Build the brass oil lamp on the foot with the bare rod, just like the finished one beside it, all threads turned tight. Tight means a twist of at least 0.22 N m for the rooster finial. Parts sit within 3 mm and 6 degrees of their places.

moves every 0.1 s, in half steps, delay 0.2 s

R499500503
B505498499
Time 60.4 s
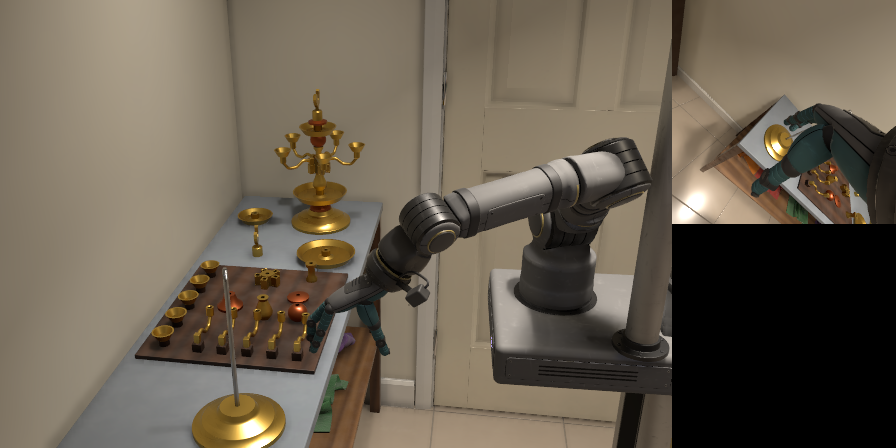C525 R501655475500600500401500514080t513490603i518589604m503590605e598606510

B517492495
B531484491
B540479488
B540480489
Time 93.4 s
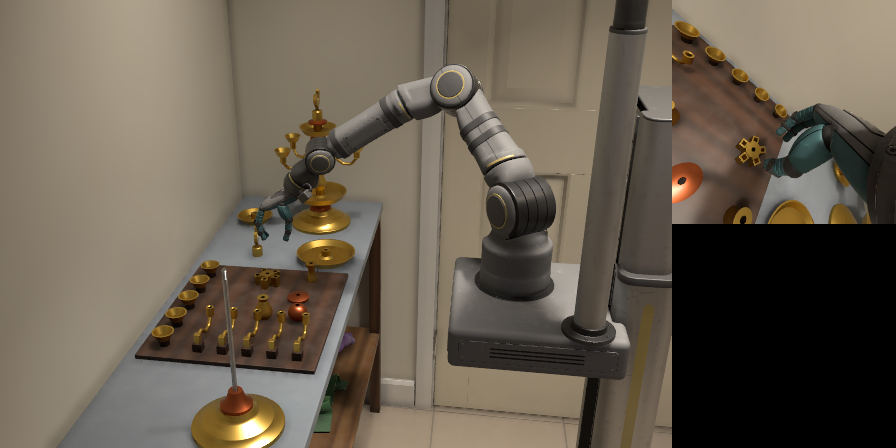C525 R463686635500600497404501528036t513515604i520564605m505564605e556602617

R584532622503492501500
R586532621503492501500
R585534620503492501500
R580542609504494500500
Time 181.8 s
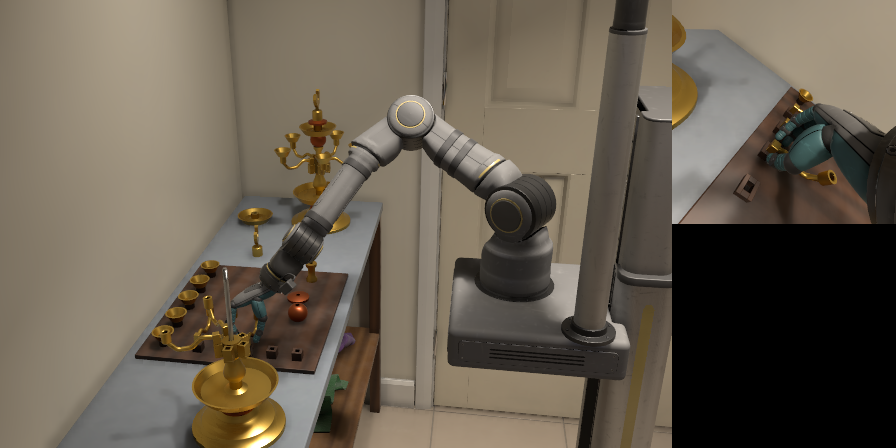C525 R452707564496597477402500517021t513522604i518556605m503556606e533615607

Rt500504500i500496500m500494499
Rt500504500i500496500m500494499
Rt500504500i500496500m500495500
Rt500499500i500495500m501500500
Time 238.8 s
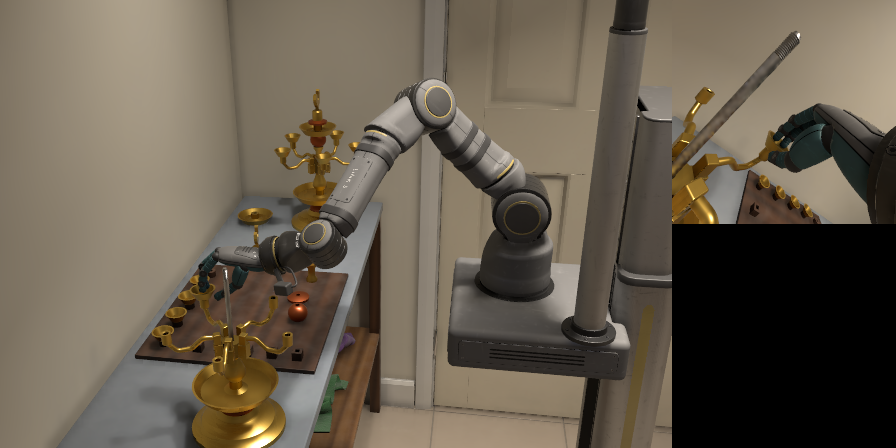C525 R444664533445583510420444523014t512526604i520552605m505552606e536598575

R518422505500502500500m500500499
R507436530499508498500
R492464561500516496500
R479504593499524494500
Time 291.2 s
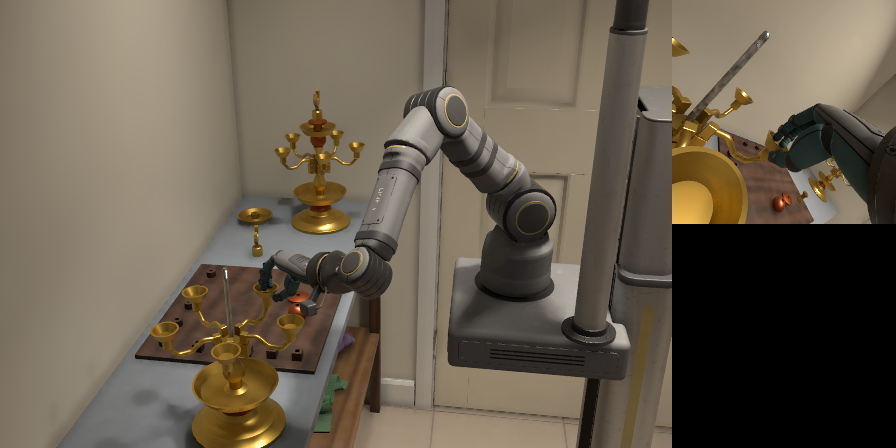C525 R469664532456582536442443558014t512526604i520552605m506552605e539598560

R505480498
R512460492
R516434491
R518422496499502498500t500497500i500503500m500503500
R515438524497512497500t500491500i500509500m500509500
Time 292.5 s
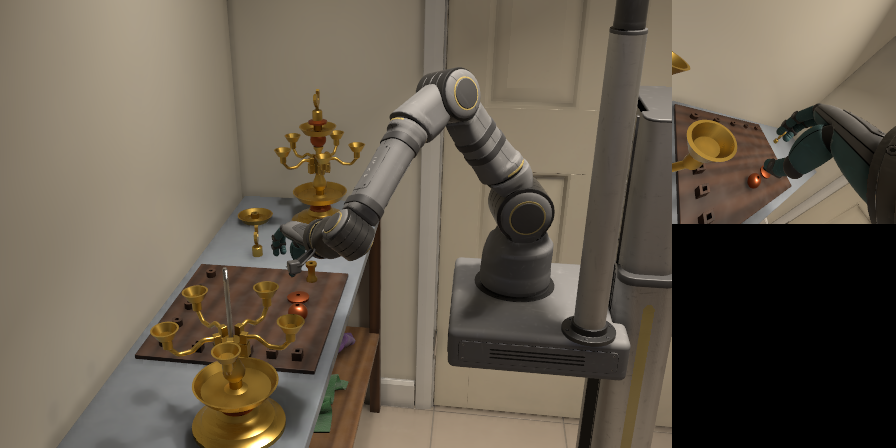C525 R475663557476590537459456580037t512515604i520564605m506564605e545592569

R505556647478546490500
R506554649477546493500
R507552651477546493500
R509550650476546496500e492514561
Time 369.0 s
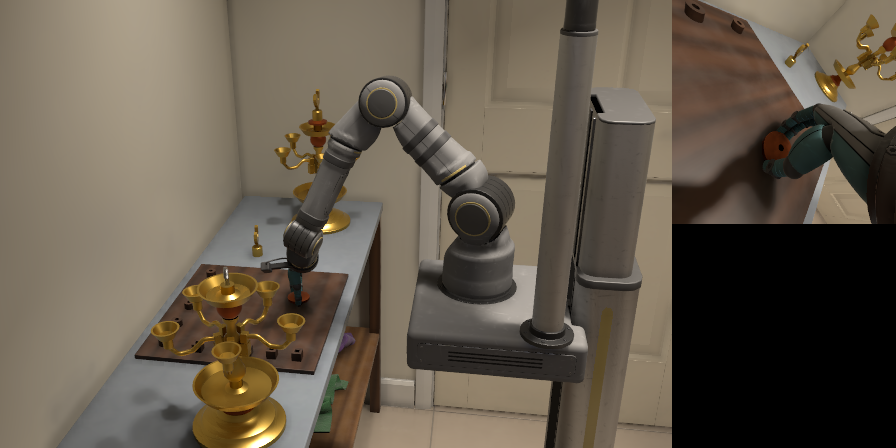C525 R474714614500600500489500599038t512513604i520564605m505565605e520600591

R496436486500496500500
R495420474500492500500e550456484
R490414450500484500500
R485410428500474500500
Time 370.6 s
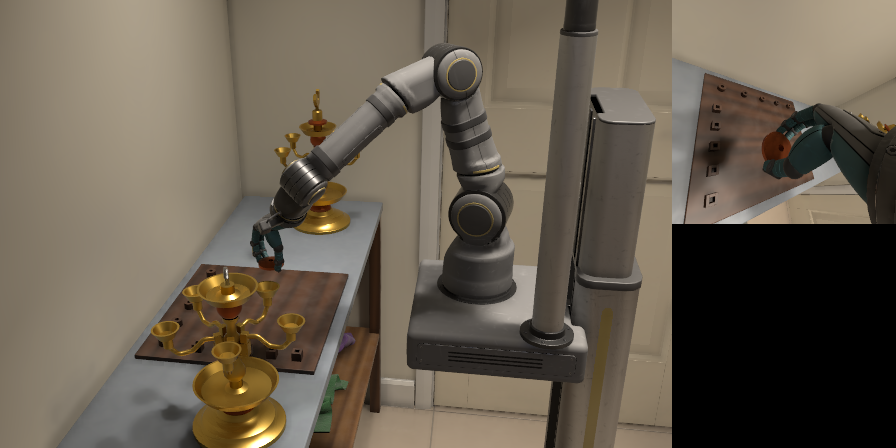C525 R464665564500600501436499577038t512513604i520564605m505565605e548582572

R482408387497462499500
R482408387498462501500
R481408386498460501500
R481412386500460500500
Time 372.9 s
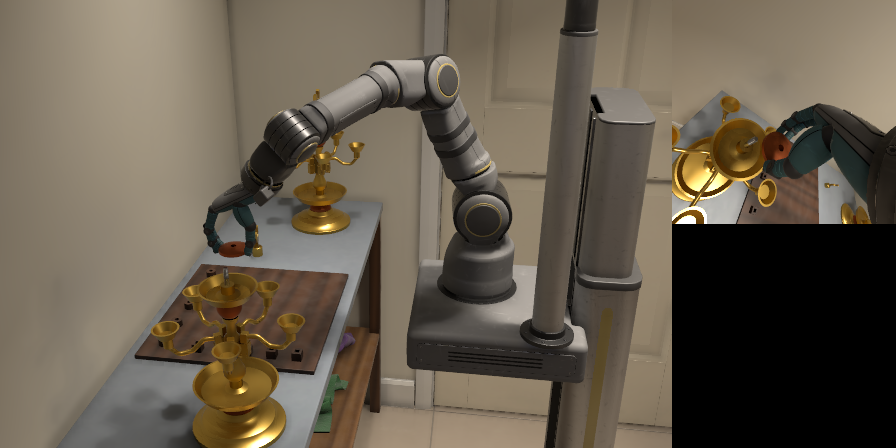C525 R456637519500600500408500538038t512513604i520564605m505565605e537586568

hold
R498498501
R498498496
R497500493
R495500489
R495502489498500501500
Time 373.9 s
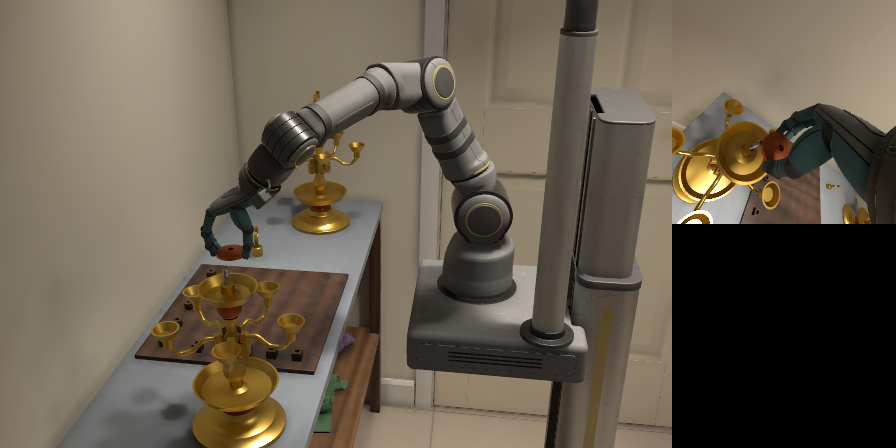C525 R455638517500600499408500538038t512513604i520564605m505565605e534587567

R495500489
R494500487
R494502487
R495502489
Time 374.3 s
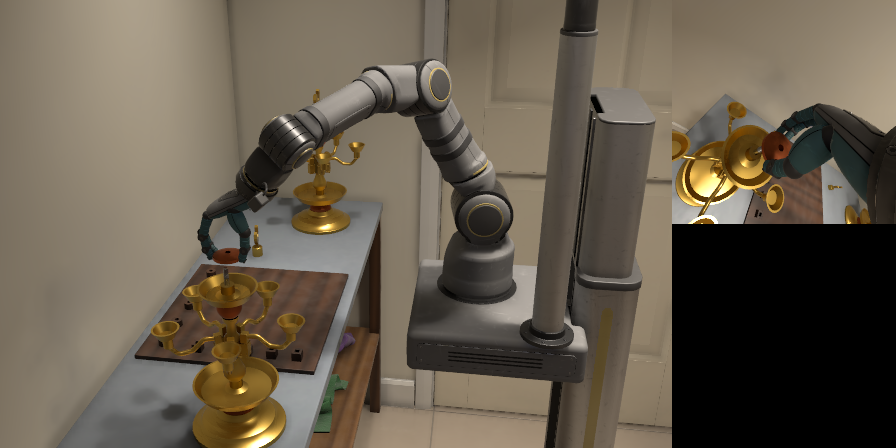C525 R454638515499600499408500538038t512513604i520564605m505565605e533588567

R497502493
R499502498498500501500
R500504500
R499506503
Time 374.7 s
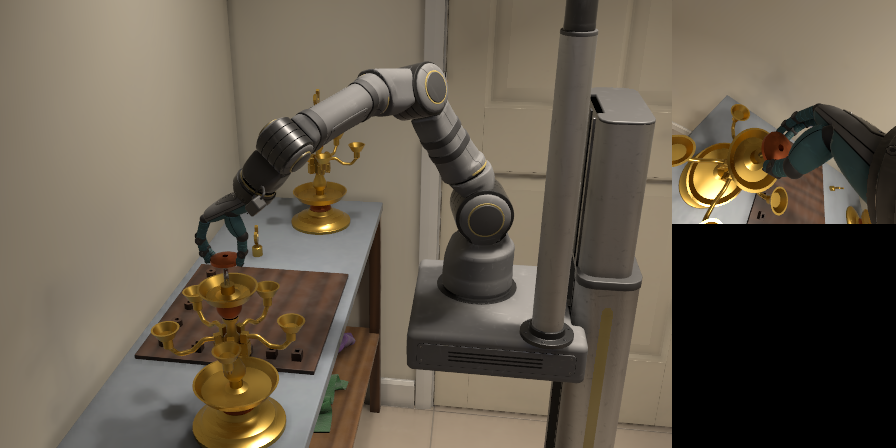C525 R454638513499600499408500538038t512513604i520564605m505565605e531589566

R499508503
R499510503
R501512502
R501512502
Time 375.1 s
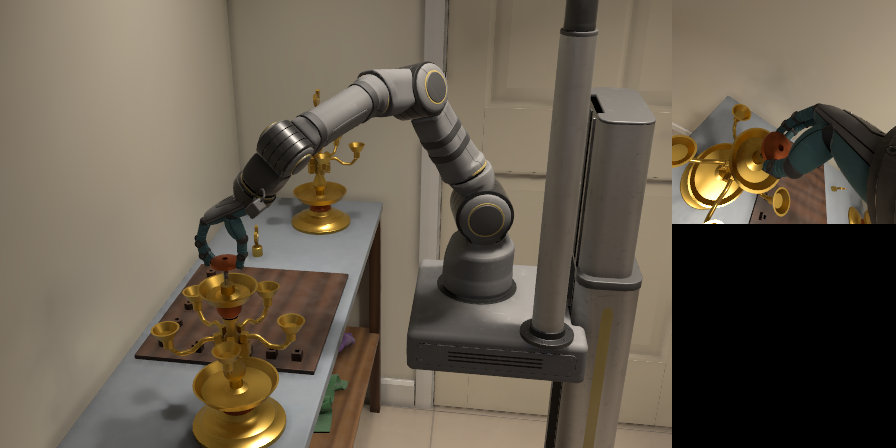C525 R454640513499600498408500538038t512513604i520564605m505565605e531589566

R501512502
R499514503
R499514503
R499514503
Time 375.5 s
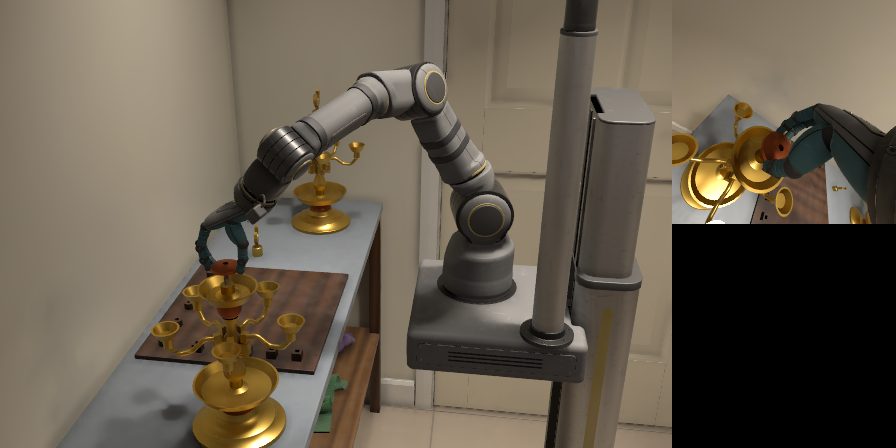C525 R454642513499600498408500538038t513513604i520564605m505565605e531589566

R501512502
R501512502
R501512502
R499510503
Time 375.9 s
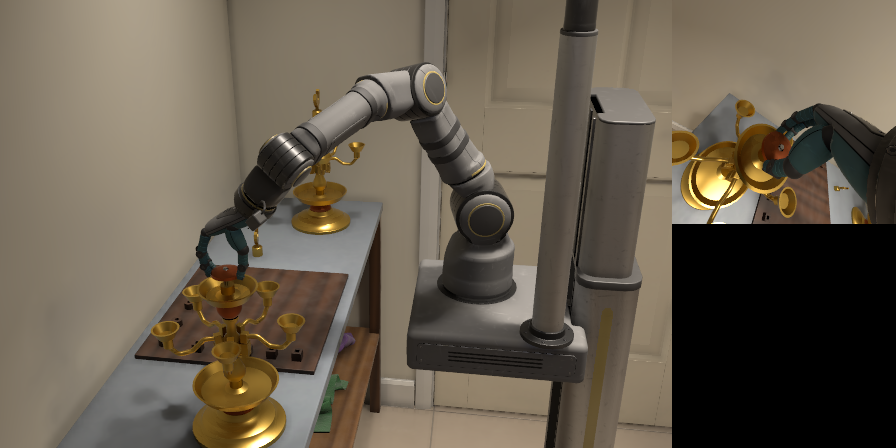C525 R454644513499600498408500538038t513513604i520564605m505565605e531589566

R499508503
hold
R501500502
hold
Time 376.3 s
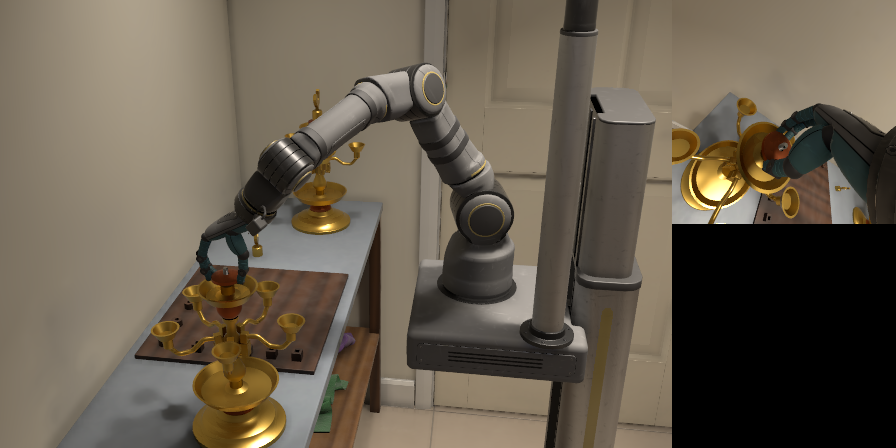C525 R454646513499600498408500538038t513513604i520564605m505565605e530589566

hold
R501502502t501516497
R501506502
Rt501515498
Rt500511499i499494499m500494499
Rt500504500i500498500m500498500
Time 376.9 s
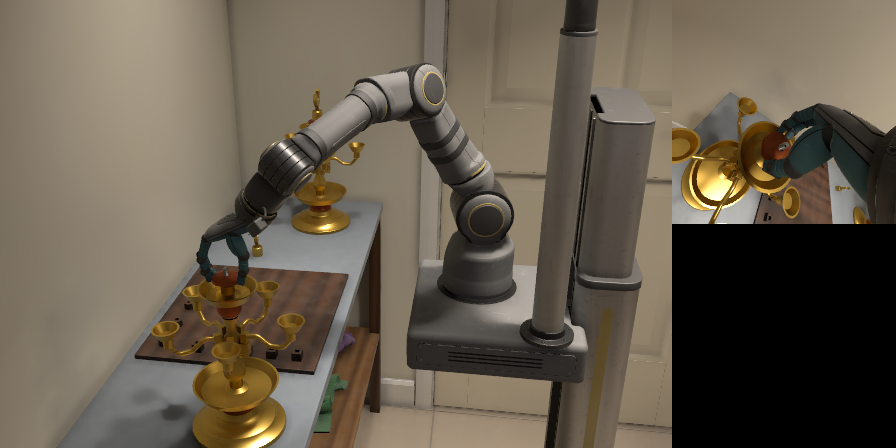C525 R454647513499600498408500538038t513513604i520564605m505565605e530589566

Rt500499500i500501500m500501500
Ri500501500m500501500
Rt500499500i500502500m500502500
Rt500498500i500502500m500502500
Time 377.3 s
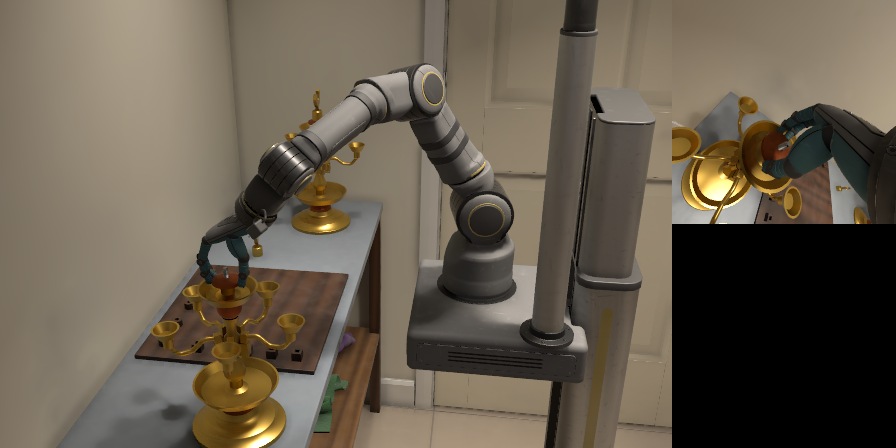C525 R454647513499600498408500538042t512512605i521566606m506566605e530589566

R499500503t500494500i500506500m500505500
R499500503i499506500m500505500
hold
Rt500499500
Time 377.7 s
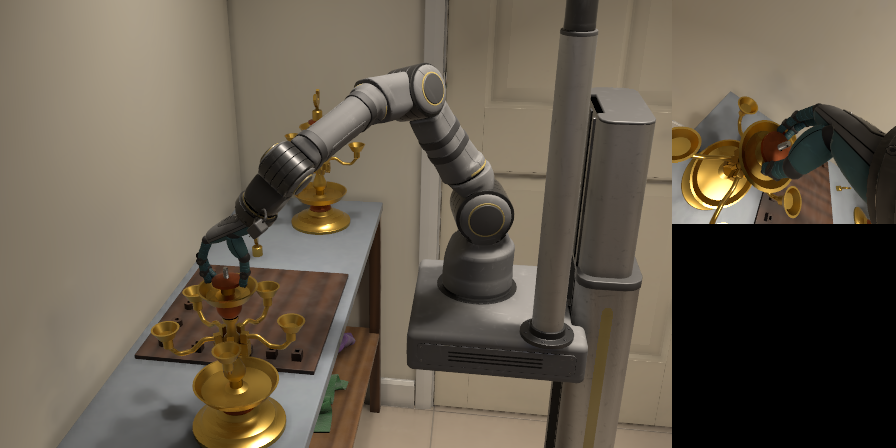C525 R454647513499600498408500538047t512509605i521569606m506569605e530589566

hold
hold
R500478504
R501456508
R505432520
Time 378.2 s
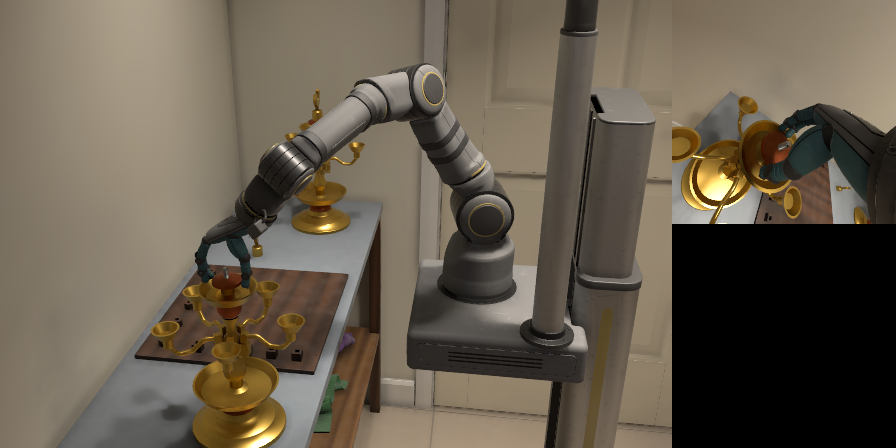C525 R454647513499600498408500538054t512506605i520573606m506572605e530589566

R506424537t500502500i500499500m500497500
R503444569502500499500t500504500i500496500m500495500
R497476600505498498500t500504500m500495500
R491510625t500504500i500496500
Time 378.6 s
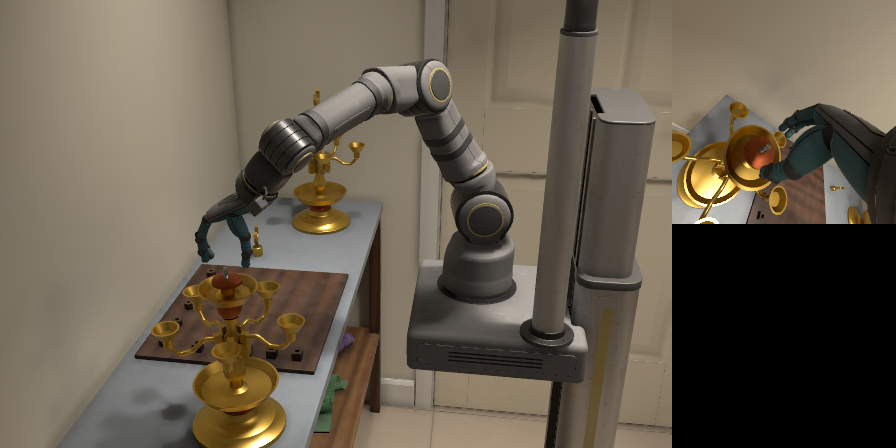C525 R454637517499600498408500538050t512507605i520571606m506570605e535587567

R486530638507498497500t500501500i500500499m500499500
R484538643507498497500t500506499i500498499m500497499
R485542645507498497500t500500499i500499500m500499500
R485544645505498498500t500505499i500496500m500497499
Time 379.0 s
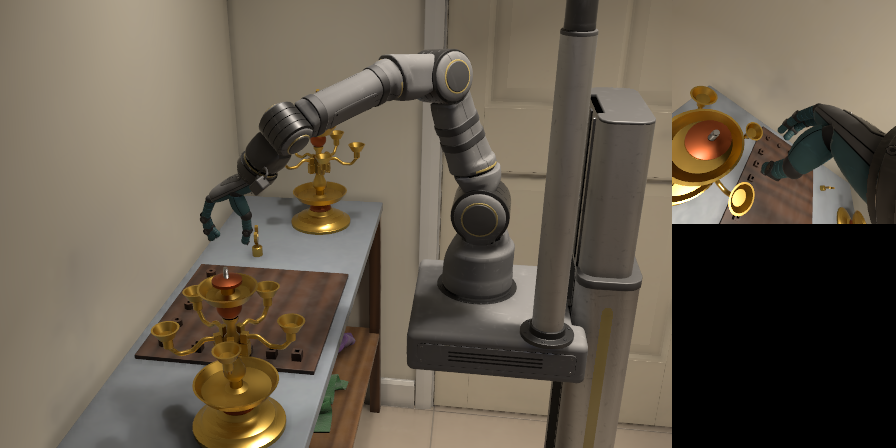C525 R453639537500600502407500537043t513511605i520568605m506567605e544583571

R487544646505498498500t500499500i500499500m500501500
R489542645505496498500
R491542645505494498500
R492540646504494498500
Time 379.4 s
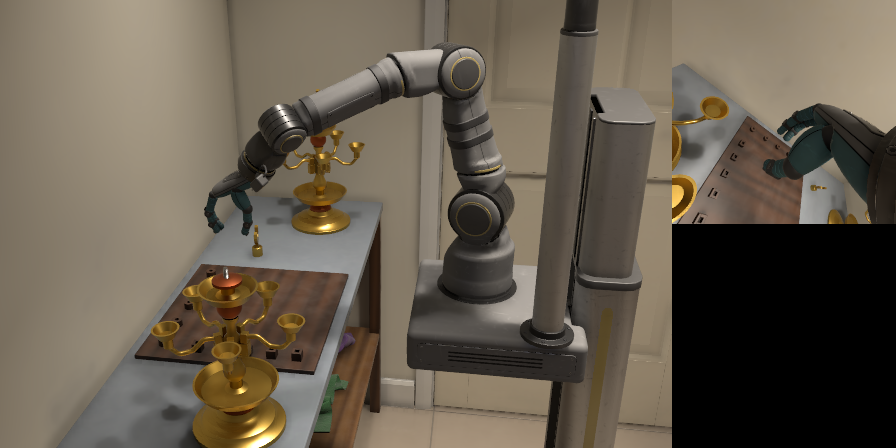C525 R451646559502600505407500536040t513513604i520566605m506566605e548582573

R494540646504492498500
R494540647502492499500e494504536
R496540647502492499500e489506544
R499540648502492499500
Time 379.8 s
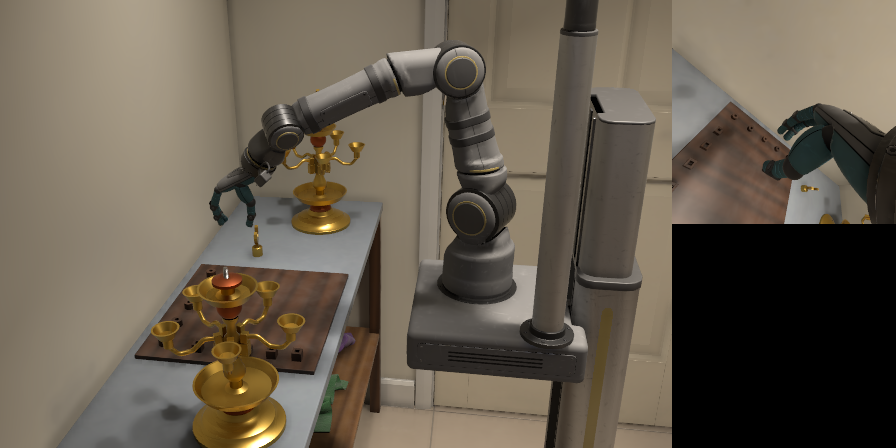C525 R449652582503600507405500532042t512512604i520567605m506566605e549582577

R499538648503490501500
R499540648503490501500
R498542646503490501500
R498544646502492499500
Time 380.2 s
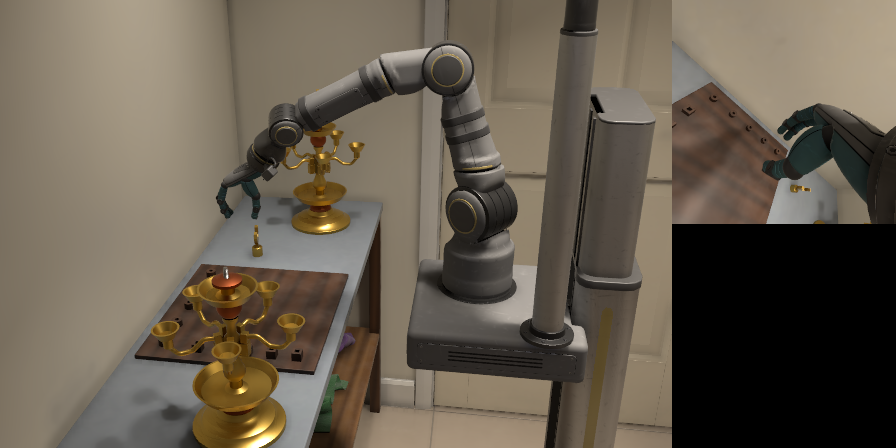C525 R449658602502600507404500528042t512512604i520567605m506566605e547583583

R497544644502492499500
R497546644502494499500
R499548643503494501500
R498552641504494500500e488562595
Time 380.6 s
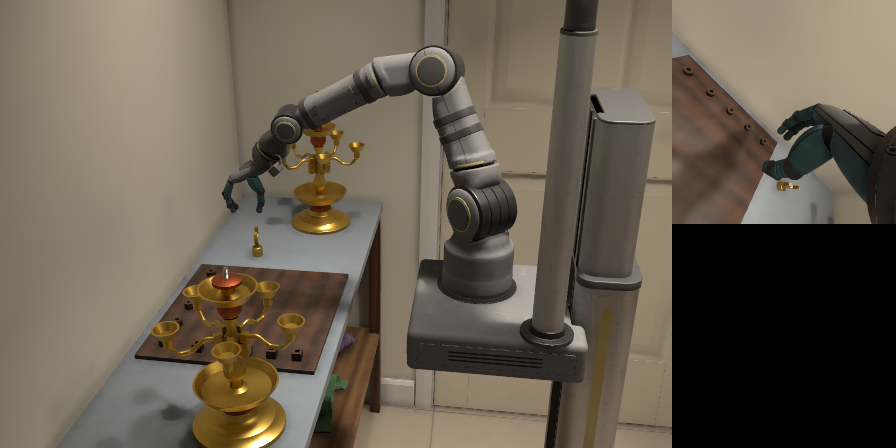C525 R449666627503600509403501523042t512512604i520567605m506566605e543589598

R498554641
R497556640504496500500
R498556641504498500500
R497558640504498500500
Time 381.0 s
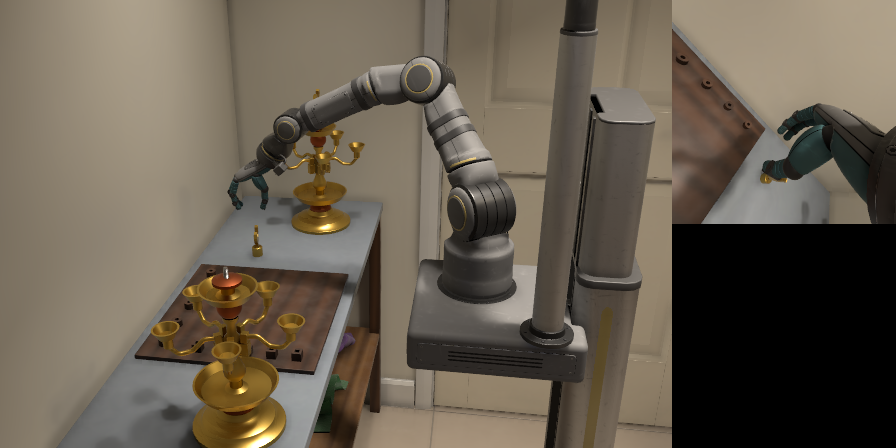C525 R448673646502599510402500520042t512512604i520567605m506566605e541596609

R497558638504498500500
R497566624504498500500
R497572605504498500500
R497574567
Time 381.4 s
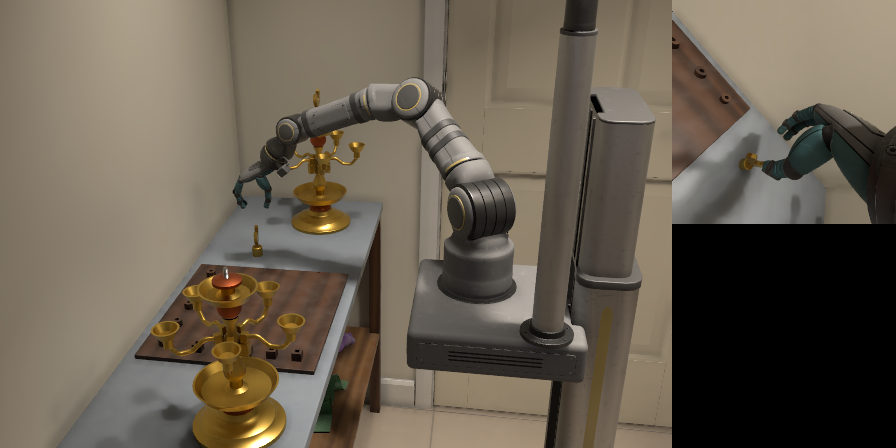C525 R448683670502599512402500518042t512512604i520567605m506566605e537614624

R497564537
R499544512
hold
hold
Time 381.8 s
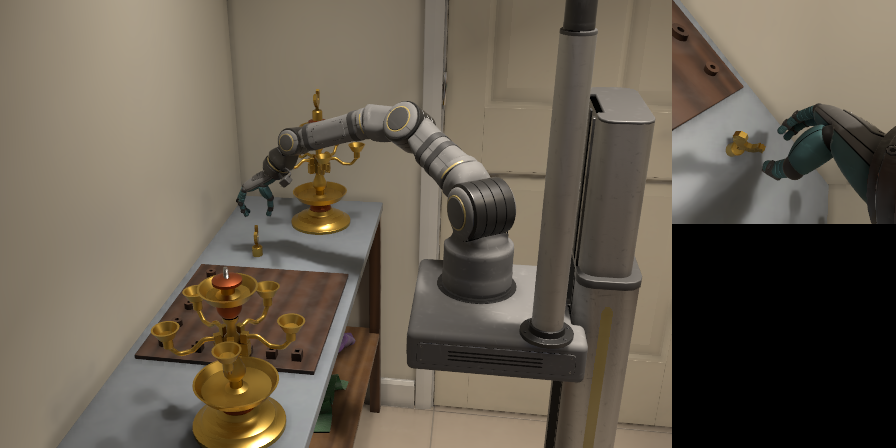C525 R447692679502599513402500518042t512512604i520567605m506566605e535624627

hold
hold
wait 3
R499500498
hold
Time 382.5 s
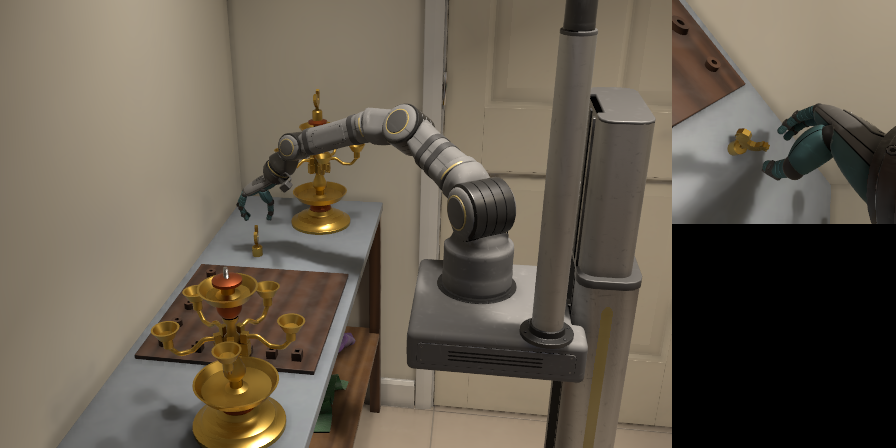C525 R447694679502599513402500518042t512512604i520567605m506566605e534625628

R498500496
hold
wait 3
R496510486
R493522475
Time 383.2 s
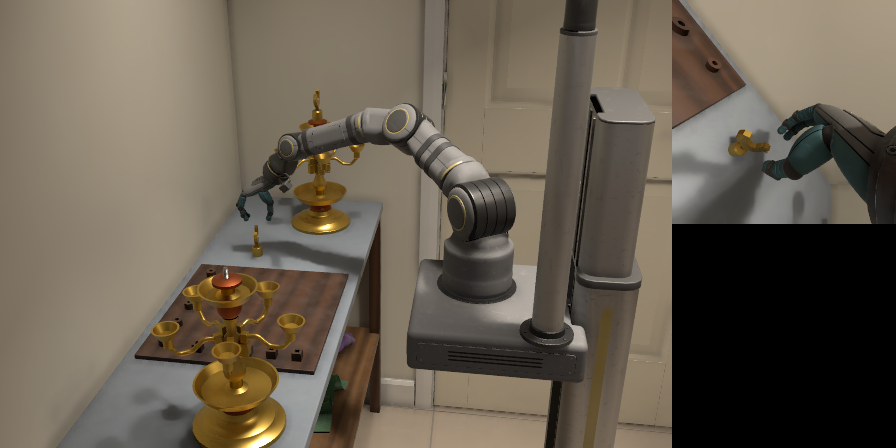C525 R447694678502599513402500518042t512512604i520567605m506566605e534625628

R492536473
R495544478
R497550488
R498556495
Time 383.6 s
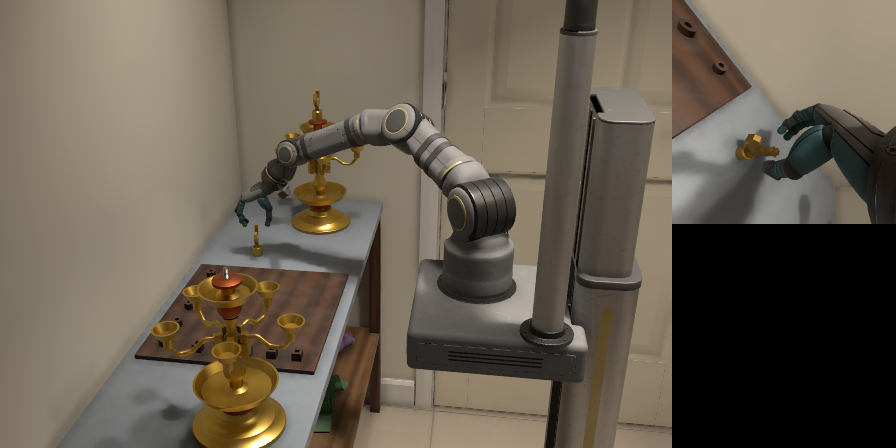C525 R446699675502599513402500518042t512512604i520567605m506566605e533625627

R498556496
R499556498
R500552500
R501548502
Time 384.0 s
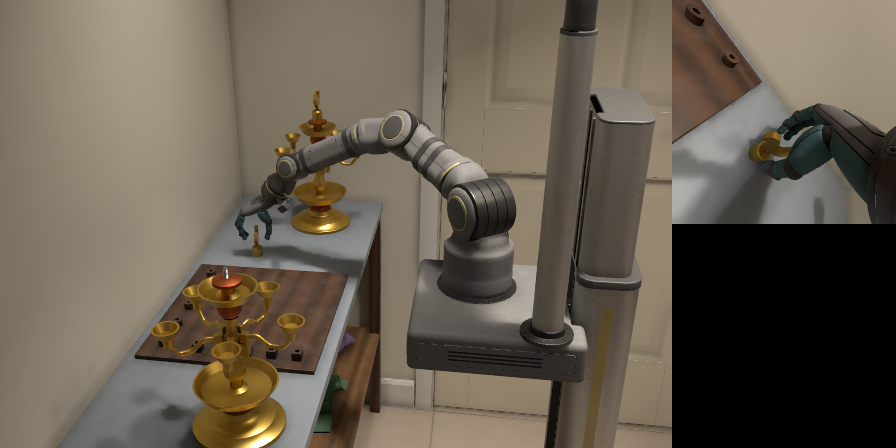C525 R446707674502599513402500518042t512512604i520567605m506566605e532629628

R501532502
R500520500
hold
Rt500503500i500498500m500498500
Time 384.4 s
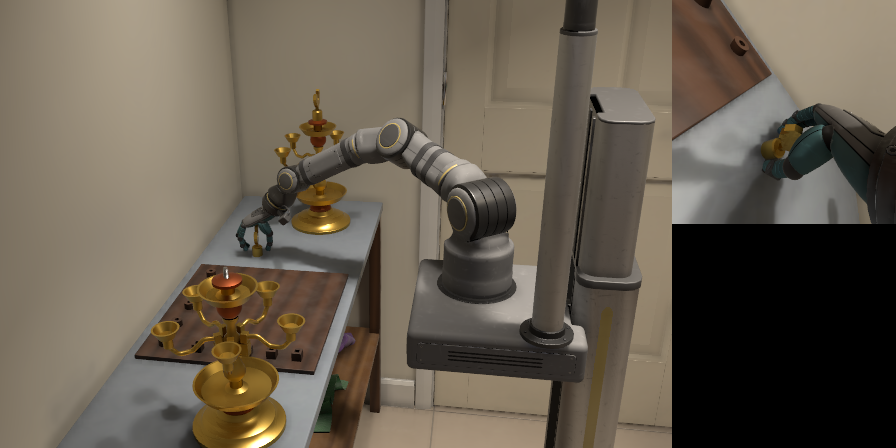C525 R446713674502599513402500518042t512512604i520567605m506566605e531633628

Rt500505500i500496500m500496500
Ri500496500m500496500
Rt500504500i500496500m500496500
Rt500503500i500496500m500496500
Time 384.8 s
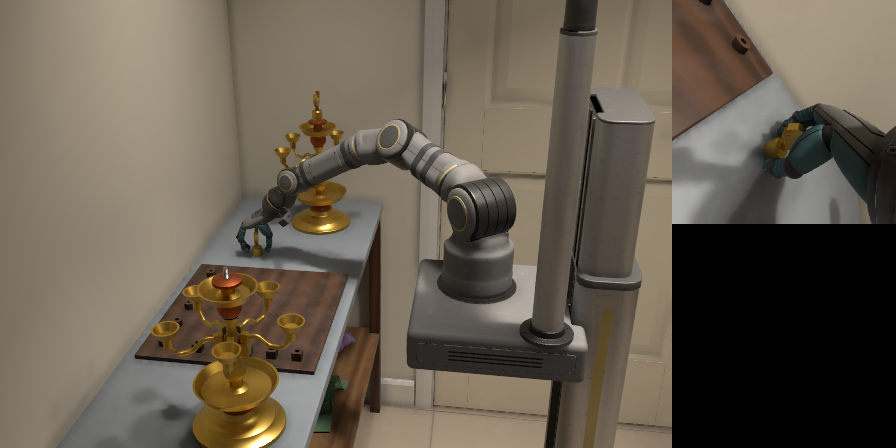C525 R446714674502599513402500518035t513516604i520563605m506563605e531633628

Rt500503500i500496500m500496500
Rt500503500i500496500m500496500
Rt500503500i500496500m500496500
Rt500503500i500496500m500496500
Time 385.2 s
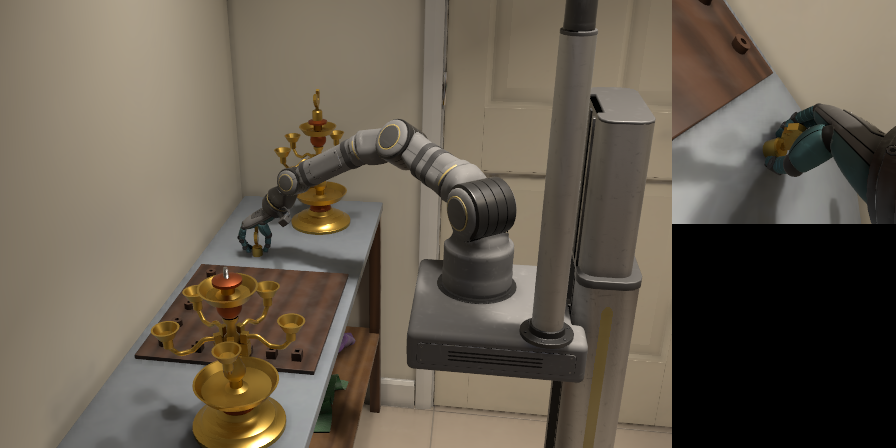C525 R446714674502599513402500518026t513519604i520559605m505558605e531633628

Rt500503500i500496500m500496500
Rt500503500i500496500m500501500
Rt500499500i500496500m500501500
Rt500501500i500501500m500499500
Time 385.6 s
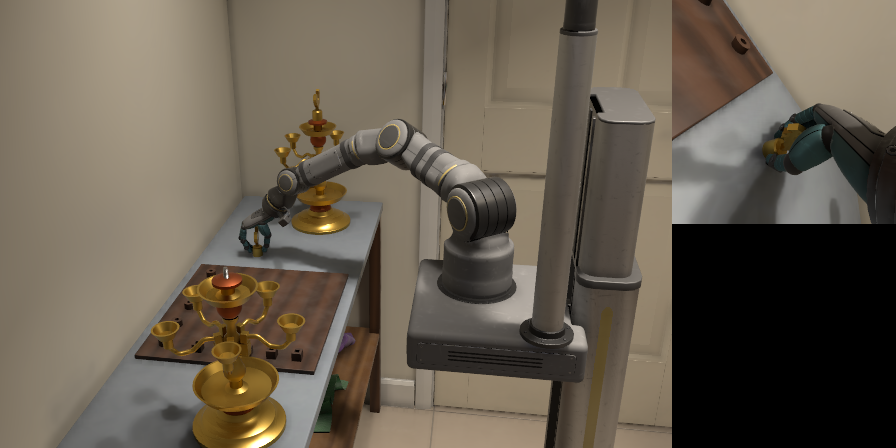C525 R446714674502599513402500518021t513521604i520554605m506556605e531633628

Rt501508498i500498499m500495499
Rt501515496i499495498m500493498
Rt501515496i499494498m499493497
Rt501511497i499495499m499494498
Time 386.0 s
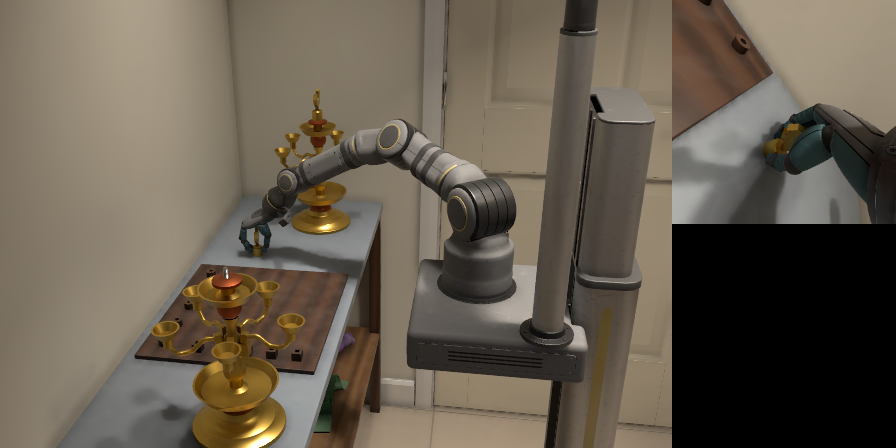C525 R446714674502599513402500518018t513523604i520554605m506555605e531633628

hold
hold
R499476498t500511497
R499456494500498500500
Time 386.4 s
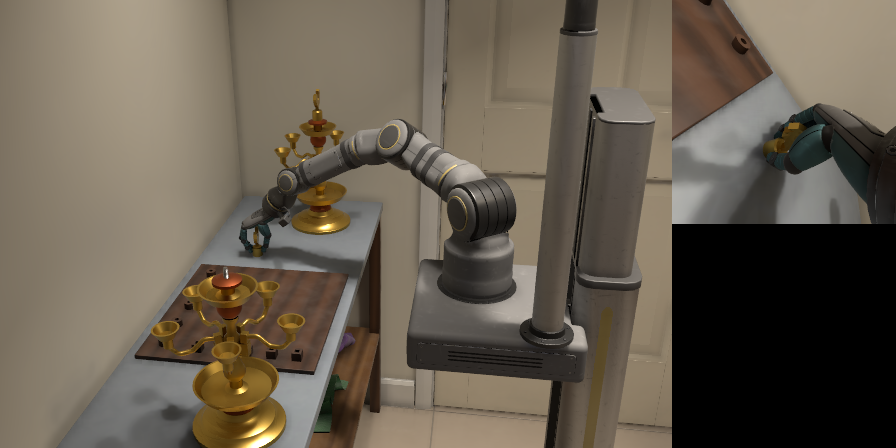C525 R446714674502599513402500518018t513524604i520553605m505555605e531633628

R501432482500494500500
R501422464500488500500
R502420436500478500500t500512497i499494498m500493497
R499424406500468500500t500514496i499493498m500492497e538434492
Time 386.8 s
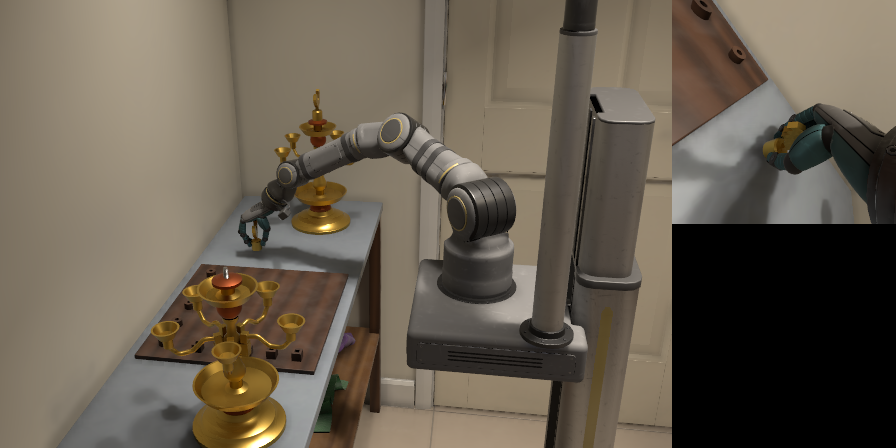C525 R446706672502599514401500516018t513524604i520554605m505555605e533627628

R499430382500460500500t501516495i499492497
R500434368500454500500m500491497
R500436364500452500500i499493498
R498438360500450500500
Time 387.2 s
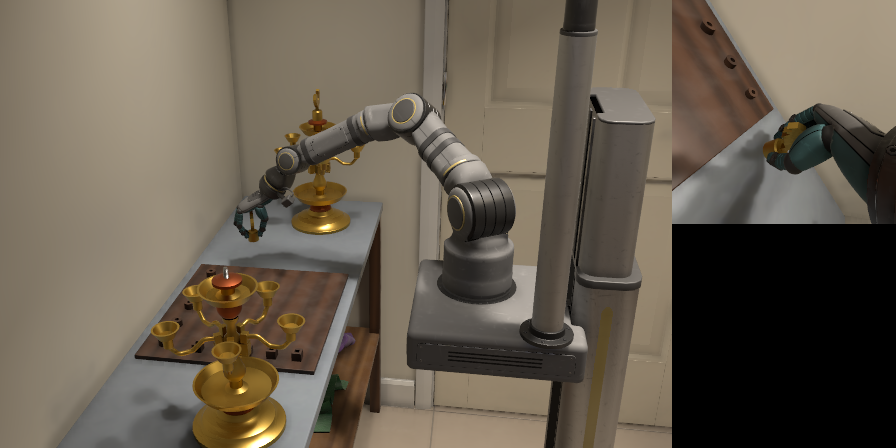C525 R446695657499599514400499497017t513524604i519553605m505554605e539617626

R496438361497450499500
R496438359497450499500
R495438362497450499500
R495438362497450499500
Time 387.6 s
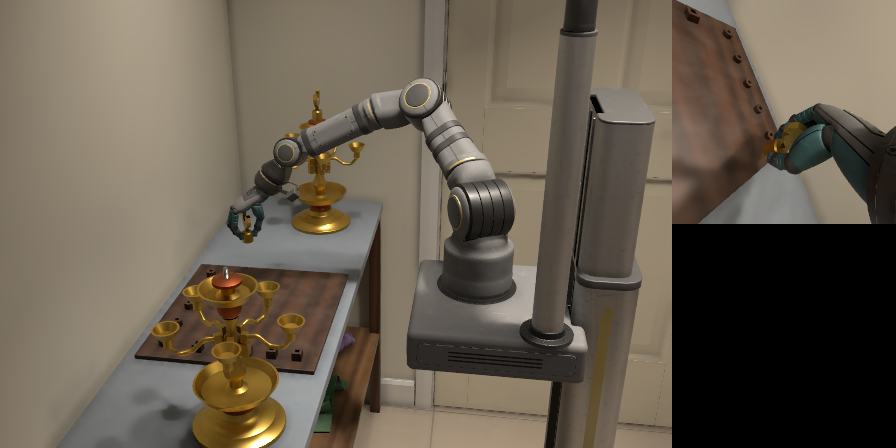C525 R445687638496599514403500474017t513524604i519553605m505554605e542611624

R491436364500450500500
R491436364500450500500
R488434363500448500500e484494490
R489434364497448499500
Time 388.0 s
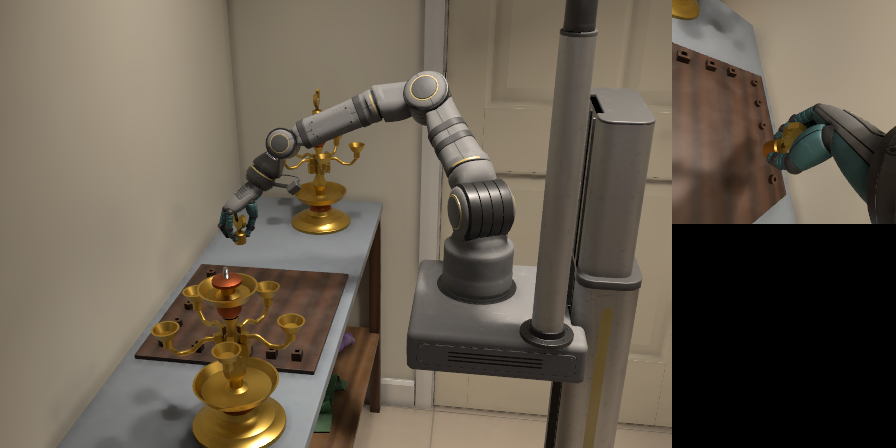C525 R444676614493599512415500447017t513524604i519553605m505554605e543606621

R489434364497448499500
R490436366497450499500
R491436364499450498500
R491436364500450500500
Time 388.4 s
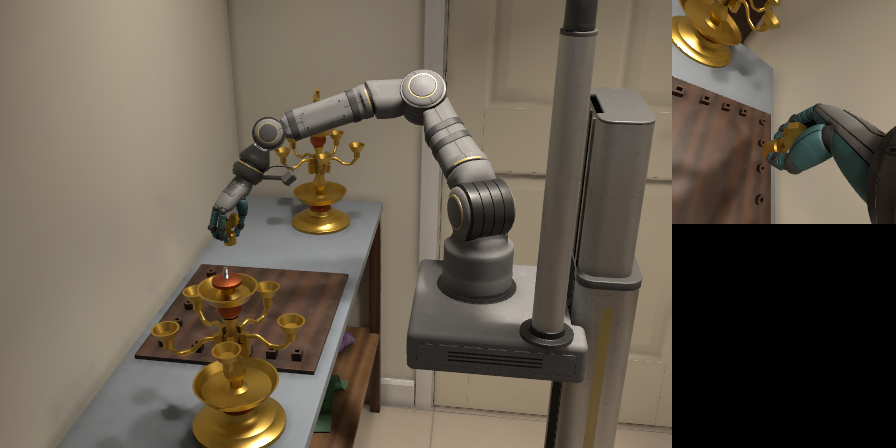C525 R442666593490599509433500426017t513524604i519553605m505554605e539606619

R493436363500450500500
R495436364500450500500
R498436365500452500500
R500438364500452500500
